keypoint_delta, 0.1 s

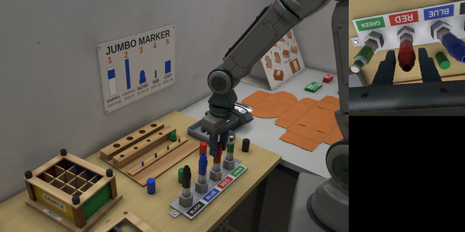R 128 544 767, -1 100 0, -72 0 -70, 33. Camera 652, 0 49 87, 100 0 0

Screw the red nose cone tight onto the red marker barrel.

R500500500493500506508500494
